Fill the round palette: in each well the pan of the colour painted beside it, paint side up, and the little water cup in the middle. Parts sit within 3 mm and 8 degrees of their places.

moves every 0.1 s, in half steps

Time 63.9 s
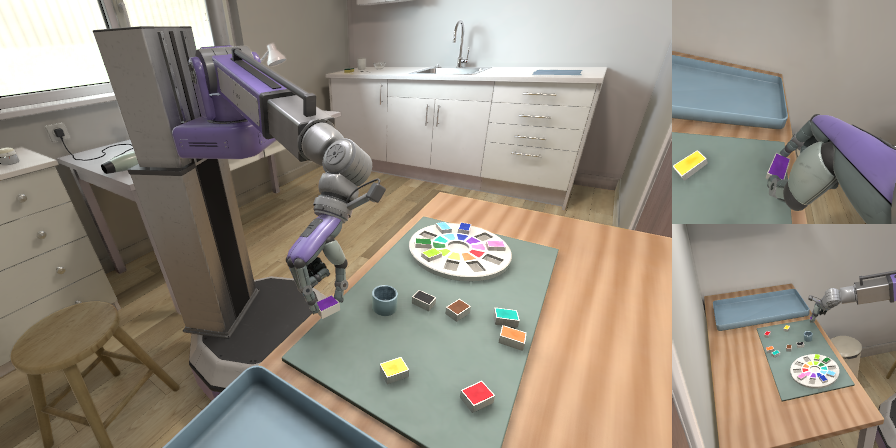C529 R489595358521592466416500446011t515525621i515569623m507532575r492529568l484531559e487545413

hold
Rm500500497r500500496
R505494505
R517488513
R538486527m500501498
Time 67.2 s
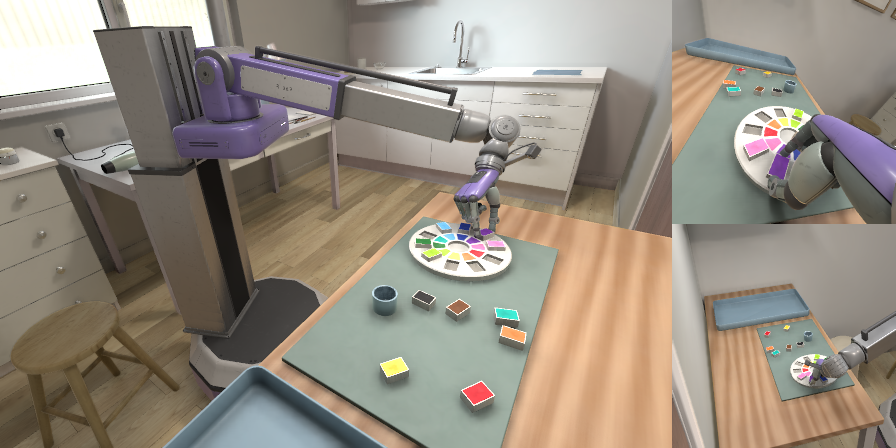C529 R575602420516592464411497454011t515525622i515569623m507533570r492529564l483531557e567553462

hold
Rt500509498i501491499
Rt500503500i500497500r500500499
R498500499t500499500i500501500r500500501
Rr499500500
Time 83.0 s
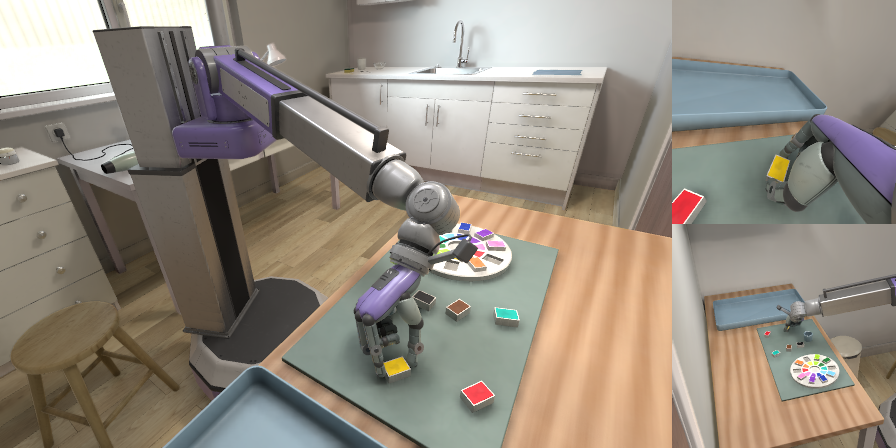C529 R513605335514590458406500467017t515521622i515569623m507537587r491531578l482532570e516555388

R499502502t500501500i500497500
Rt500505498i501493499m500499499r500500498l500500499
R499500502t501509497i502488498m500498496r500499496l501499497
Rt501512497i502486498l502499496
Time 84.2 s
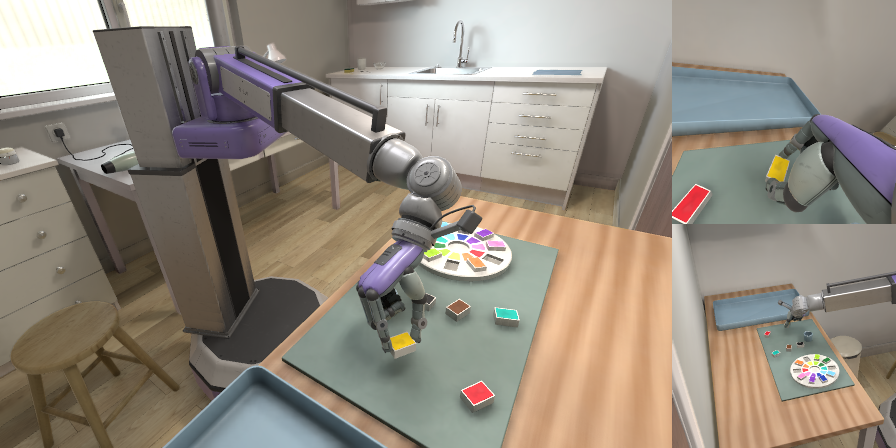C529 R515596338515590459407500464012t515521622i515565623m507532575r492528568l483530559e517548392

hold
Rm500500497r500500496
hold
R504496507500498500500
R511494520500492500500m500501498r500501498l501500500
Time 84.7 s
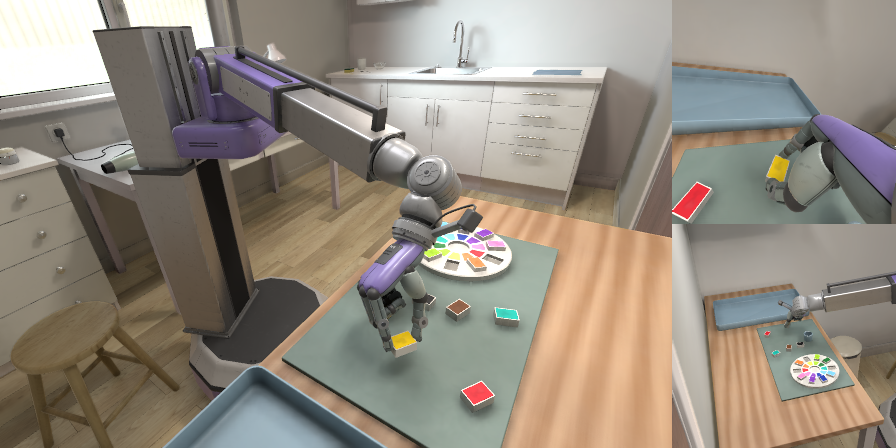C529 R516596339516590459407500463012t515521622i515565623m507532572r492528565l483531557e517548392

R524492544501484498500
R538494568501474498500
R552496586501468498500
R557498596500464500500
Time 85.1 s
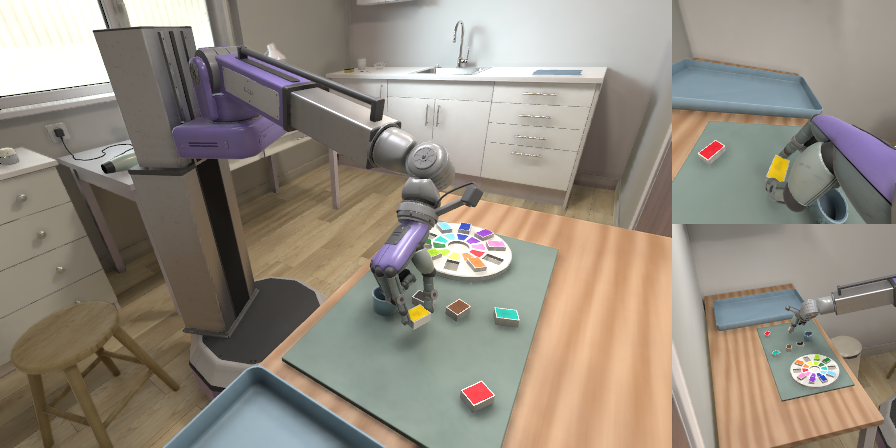C529 R524595353524590463415501447013t515521622i515565623m507533570r492529565l483531556e517547405

R559498598500462500500
R558498600501462498500
R559498598501462498500
R561500599502462499500
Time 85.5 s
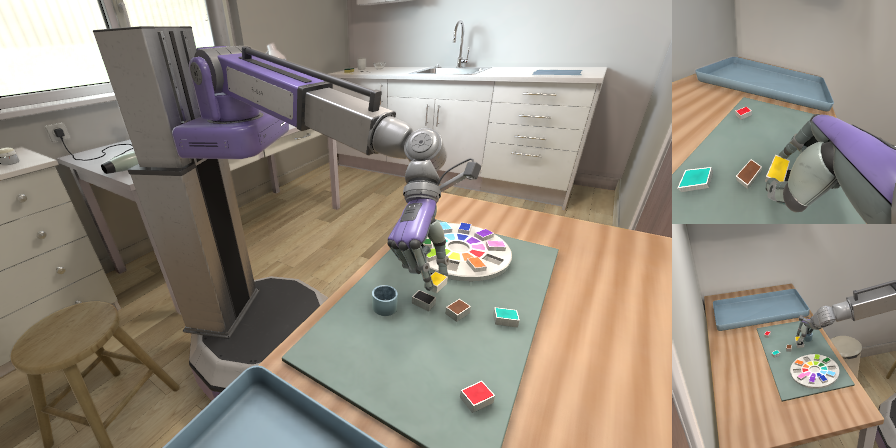C529 R535595370532590469429500429013t515521622i515565623m507533570r492529565l483531556e518546425

R559504596502462499500
R558514594502462499500
R547520579501468498500
R533520556501478498500
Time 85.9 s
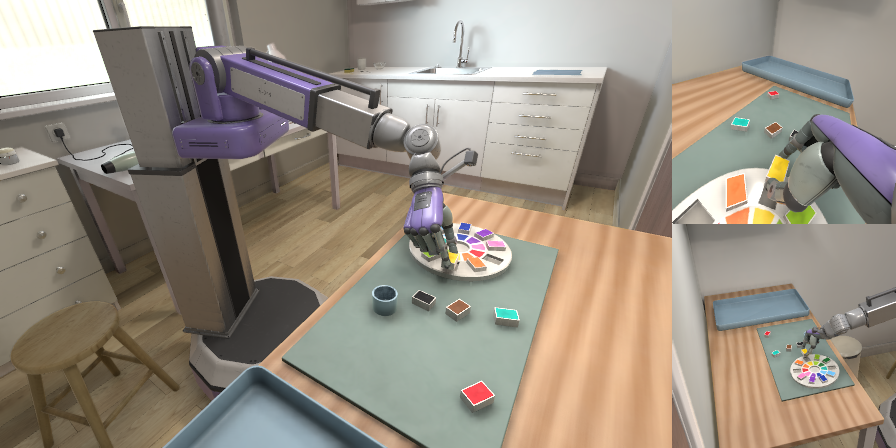C529 R547598390539590479451501413013t515521622i515565623m507533570r492529565l483531556e519548440

R518516532502488499500
R509512515
R501510502500498500500
R498508499
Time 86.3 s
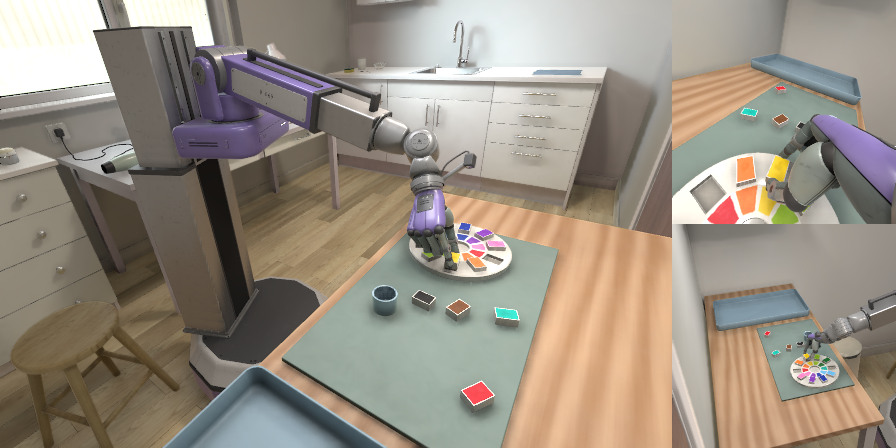C529 R549601393540590481454502411013t515521622i515565623m507533570r492529565l483531556e519550443

R498506499
R498504499
R498504499
hold
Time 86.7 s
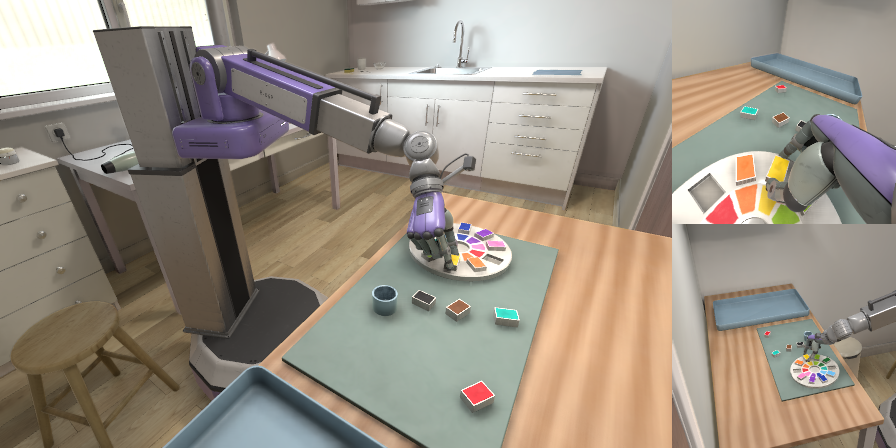C529 R549602393540590481454502411013t515521622i515565623m507533570r492529565l483531556e519551443

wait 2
Rt501507499i501495499
R498500499t499500500i500501500r500500501
Rt500499500r500500501
Rt500499500r500500499
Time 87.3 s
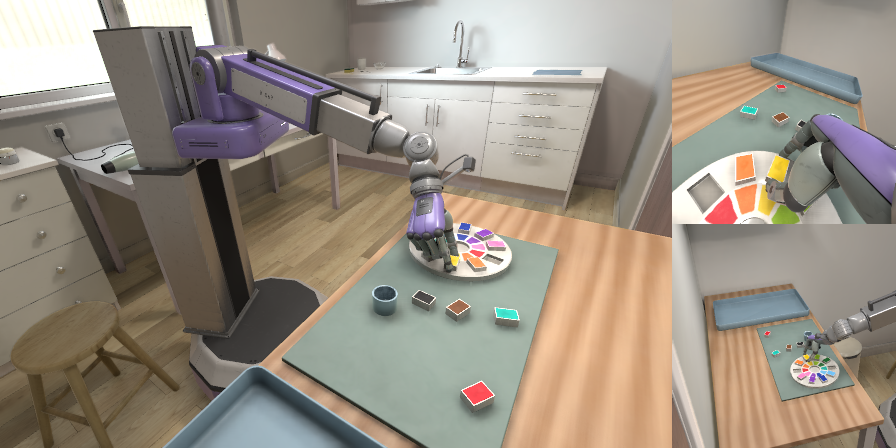C529 R549602393539590481454502411015t515520622i515567623m507533570r492529565l483531557e519552443

Rt501499500i499500500r500500499
Rt500499500i499501500
Rt500495499i500505500m500500501r499500500l500500501
Rt500494500i500510500m500502505r500500504l499500506
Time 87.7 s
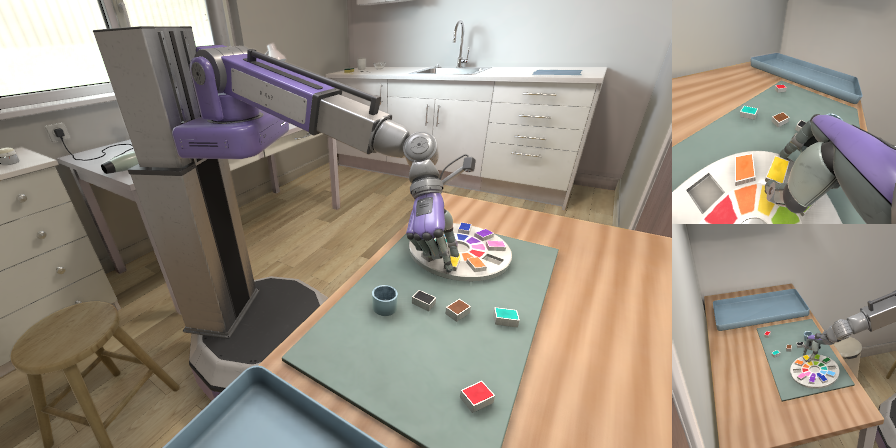C529 R549602393539590481454502411018t515518622i515569623m507533570r492529565l483531557e519552443

Rt500496500m500501510r500499506l500499507
Rt499500500i500505500m500502512r499502508l499501507
Rt500502500r499502506l500501504
R498492499t500503500m500501503r499502505l500501503
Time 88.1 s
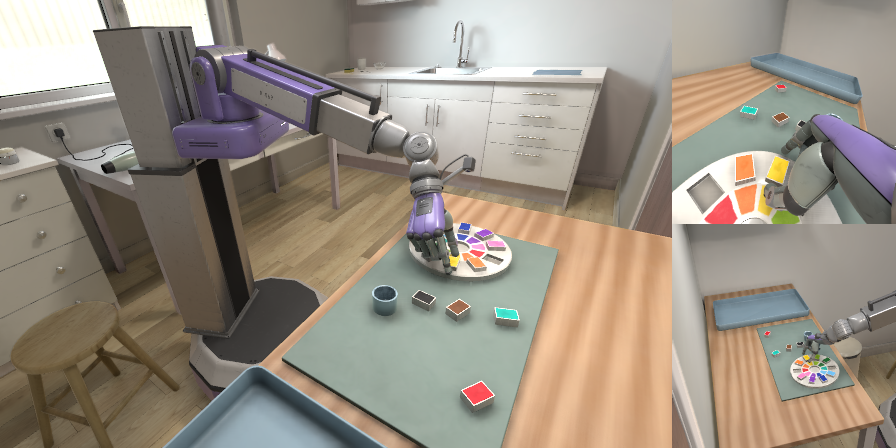C529 R549602393539590481454502411026t515515622i515577623m507535582r492530574l482531564e519552443

R499482498500498500500t500503500m499501503r500501504l500501506
R496470484500494500500m499501503r500501503
R493462463501486498500
R488466437501478498500t500501500i500495500m500501502l500501502
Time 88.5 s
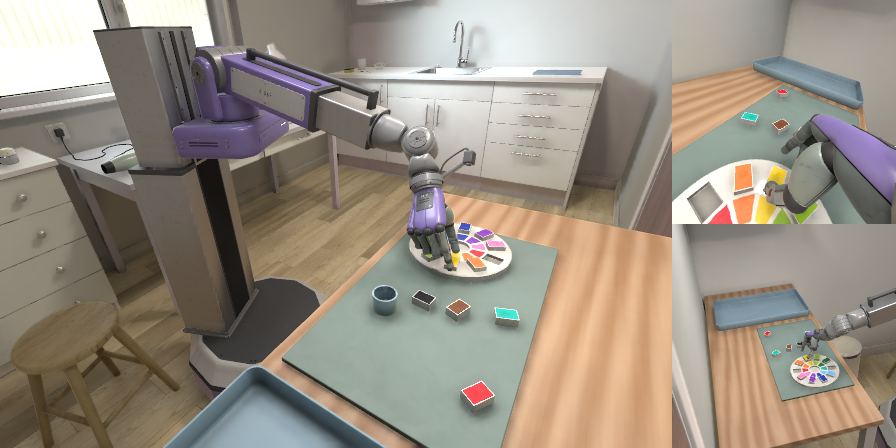C529 R549598390540590483458502409023t515518622i515577623m506536585r491531578l482532570e517548440

R484478413499470498500t500503500
R483492400498466499500t500504500
R482496396498462499500t500504500
R482498396499462498500t500503500
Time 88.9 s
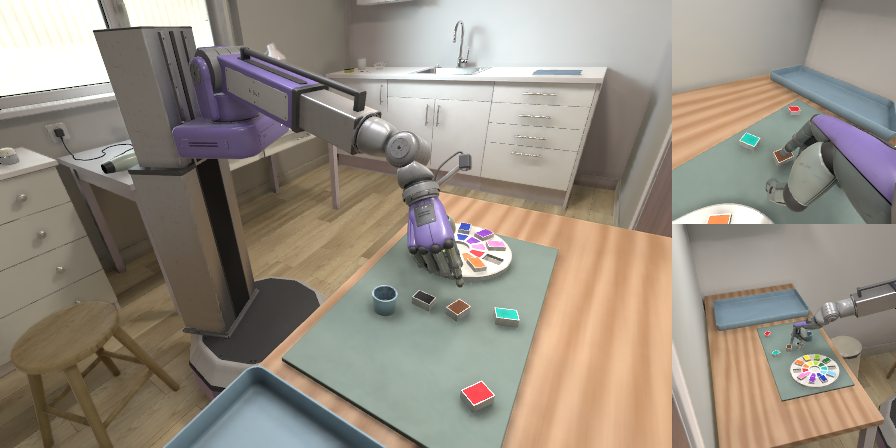C529 R546595372543590492479502402018t515521622i515572623m506536586r491531578l482532570e510546422

R482498396499462498500
R482498396499464498500
R484498398499464498500
R484498398499464498500
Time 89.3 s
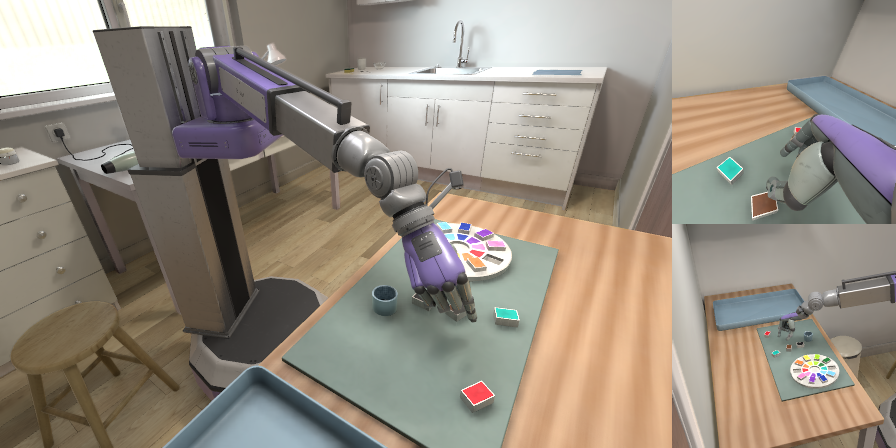C529 R543595352545589503504501400016t515523622i515572623m506536587r491531578l482532570e501546398

R484500396499464498500
R484506398499464498500
R483516402499464498500
R486522420499470498500
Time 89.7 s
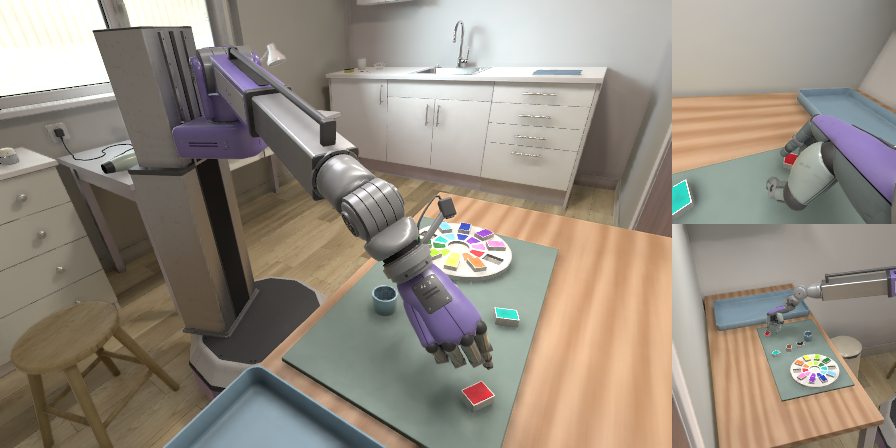C529 R540597332544589514529501404016t515523622i515572623m506536587r491531578l482532570e495549373

R491522442499478498500
R494516467499488498500
hold
R498500499
